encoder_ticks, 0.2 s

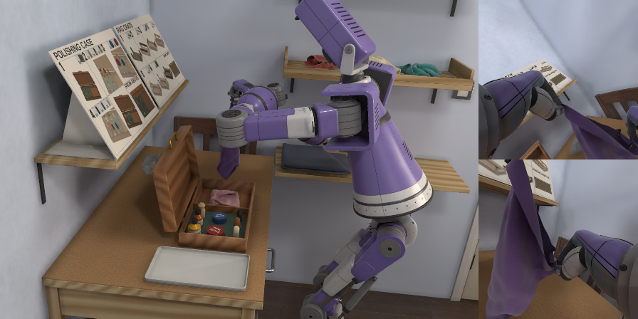R joints 30 36 -31 133 -20 -76 83, 495 -174 169, 59 16 -79, 73 -52 44, 0, tips 15 42 122, 17 54 125, 7 45 63, -10 43 56. L joints 101 26 -83 128 5 -81 80, 506 -76 341, 63 -25 -73, -68 28 -68, 0, tips 15 -41 123, 17 -55 124, 6 -45 62, -10 -43 56. Torso joints 464. Base. Camera -147 1474 826, 34 -85 -39, -92 -39 5
2385,2457,1692,3560,1824,1186,2997,0,15,42,122,17,54,125,7,45,63,-10,43,56,3199,2340,1102,3500,2107,1130,2961,0,15,-41,123,17,-55,124,6,-45,62,-10,-43,56,464,0,0,2048

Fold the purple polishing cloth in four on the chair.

2427,2467,1675,3551,1846,1148,2929,0,17,55,117,20,38,117,7,44,63,-10,43,56,3205,2356,1094,3504,2113,1161,2964,0,17,-56,117,20,-39,117,6,-45,63,-10,-43,56,463,0,0,2048
